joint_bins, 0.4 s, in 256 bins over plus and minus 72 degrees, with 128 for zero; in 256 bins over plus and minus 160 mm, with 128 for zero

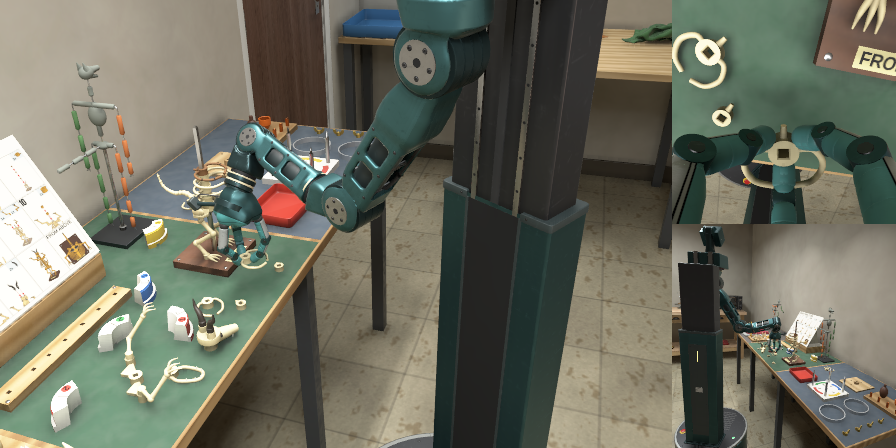R joints 84 25 82 42 -106 98, 199 -423 862, 0 -1 -100, -98 -20 0, 19, tips 0 -16 151, 14 8 152, -18 10 152. Torso joints 705. Base. Camera 753 608 1592, -53 -68 -50, -77 63 -4

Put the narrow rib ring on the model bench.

129 128 112 126 136 114 5 128 131 127 124 126 125 131 126 126 128 128 128 128
